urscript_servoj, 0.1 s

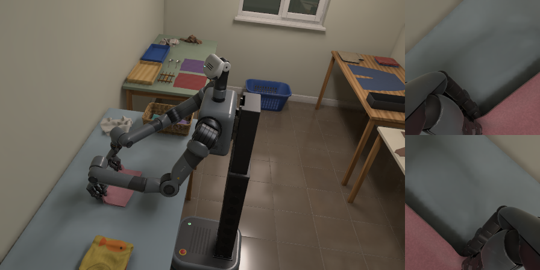R joints 49 6 -55 67 36 -82 55, 562 73 838, -45 0 -89, 89 7 -45, 0, tips 16 36 124, 24 51 125, 6 50 124, -13 48 121. L joints 22 19 11 77 -161 91 169, 564 279 839, -43 -1 -90, -90 7 43, 0, tips 16 -38 124, 24 -54 125, 6 -54 125, -13 -48 121. Torso joints 711. Base. Camera -18 1423 2098, 7 -82 -57, -98 -15 9
servoj([0.8529, 0.1121, -0.9606, 1.1737, 0.6254, -1.4325, 0.9635]) # right
rq_move(255) # right
set_thumb([0.016, 0.036, 0.124]) # right
set_index([0.024, 0.051, 0.125]) # right
set_middle([0.006, 0.050, 0.124]) # right
set_ring([-0.013, 0.048, 0.121]) # right
servoj([0.3789, 0.3280, 0.1896, 1.3432, -2.8042, 1.5844, 2.9542]) # left
rq_move(255) # left
set_thumb([0.016, -0.038, 0.124]) # left
set_index([0.024, -0.054, 0.125]) # left
set_middle([0.006, -0.054, 0.125]) # left
set_ring([-0.013, -0.048, 0.121]) # left
set_torso([0.711])
set_base([0.000, 0.000, 0.0000])

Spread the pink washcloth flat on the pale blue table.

servoj([0.8835, 0.0836, -0.9562, 1.0820, 0.6489, -1.3968, 0.9307]) # right
set_thumb([0.020, 0.066, 0.109]) # right
set_index([0.022, 0.031, 0.116]) # right
set_middle([0.006, 0.042, 0.120]) # right
servoj([0.4195, 0.3260, 0.1851, 1.2699, -2.8191, 1.5619, 2.9486]) # left
set_thumb([0.021, -0.069, 0.109]) # left
set_index([0.022, -0.035, 0.116]) # left
set_middle([0.006, -0.044, 0.120]) # left
set_base([0.000, 0.000, 0.0001])
